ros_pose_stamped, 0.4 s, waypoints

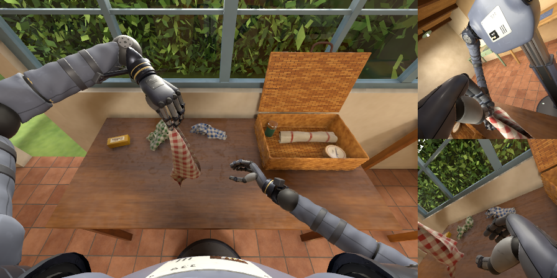R 424 -99 202, 14 93 -35, 99 -14 1, 40, tips 15 19 125, 21 74 125, 4 75 125, -12 75 121, -28 77 109. L 437 110 468, -24 -24 -94, 67 66 -34, 0, tips 13 -40 125, 20 -50 125, 4 -49 126, -13 -47 122, -28 -49 109. Base. Head 0 52. Camera 125 0 803, 62 0 -79, 0 -100 0
right_pose: {position: {x: 0.4244, y: -0.0992, z: 0.2022}, orientation: {x: -0.619, y: -0.538, z: -0.434, w: 0.372}}
right_gripper: {position: 0.0400}
right_thumb: {thumb_x: 0.0152, thumb_y: 0.0195, thumb_z: 0.1246}
right_index: {index_x: 0.0208, index_y: 0.0744, index_z: 0.1253}
right_middle: {middle_x: 0.0040, middle_y: 0.0745, middle_z: 0.1249}
right_ring: {ring_x: -0.0122, ring_y: 0.0749, ring_z: 0.1213}
right_little: {little_x: -0.0276, little_y: 0.0774, little_z: 0.1094}
left_pose: {position: {x: 0.4371, y: 0.1096, z: 0.4683}, orientation: {x: -0.378, y: -0.909, z: 0.161, w: 0.065}}
left_gripper: {position: 0.0000}
left_thumb: {thumb_x: 0.0129, thumb_y: -0.0398, thumb_z: 0.1249}
left_index: {index_x: 0.0196, index_y: -0.0499, index_z: 0.1253}
left_middle: {middle_x: 0.0039, middle_y: -0.0490, middle_z: 0.1263}
left_ring: {ring_x: -0.0127, ring_y: -0.0471, ring_z: 0.1215}
left_little: {little_x: -0.0280, little_y: -0.0488, little_z: 0.1094}
base: {forward: 0.0000, left: 0.0000, turn_left: 0.000}
head: {pan: 0.001, tilt: 0.907}

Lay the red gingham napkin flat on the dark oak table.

right_pose: {position: {x: 0.4245, y: -0.0982, z: 0.2027}, orientation: {x: -0.620, y: -0.537, z: -0.435, w: 0.371}}
right_gripper: {position: 0.0366}
right_thumb: {thumb_x: 0.0152, thumb_y: 0.0240, thumb_z: 0.1241}
right_index: {index_x: 0.0208, index_y: 0.0730, index_z: 0.1252}
right_middle: {middle_x: 0.0040, middle_y: 0.0739, middle_z: 0.1250}
right_ring: {ring_x: -0.0122, ring_y: 0.0719, ring_z: 0.1213}
right_little: {little_x: -0.0276, little_y: 0.0734, little_z: 0.1094}
left_pose: {position: {x: 0.4378, y: 0.1100, z: 0.4687}, orientation: {x: -0.373, y: -0.911, z: 0.161, w: 0.064}}
left_thumb: {thumb_x: 0.0171, thumb_y: -0.0595, thumb_z: 0.1174}
left_index: {index_x: 0.0194, index_y: -0.0391, index_z: 0.1208}
left_middle: {middle_x: 0.0046, middle_y: -0.0424, middle_z: 0.1231}
left_ring: {ring_x: -0.0126, ring_y: -0.0469, ring_z: 0.1217}
left_little: {little_x: -0.0275, little_y: -0.0497, little_z: 0.1094}
base: {forward: 0.0003, left: 0.0000, turn_left: 0.000}
head: {pan: -0.003, tilt: 0.907}
